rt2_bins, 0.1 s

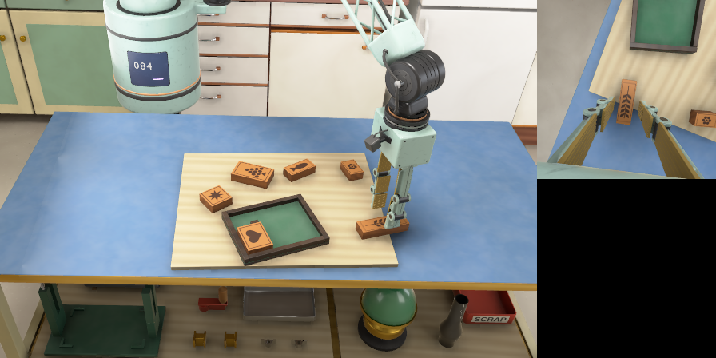R 785 641 78, 0 -1 -100, -96 -29 0, 59. Camera 1757 339 924, -79 3 -62, 1 100 3

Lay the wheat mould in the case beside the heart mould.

0 128 128 126 128 128 128 170
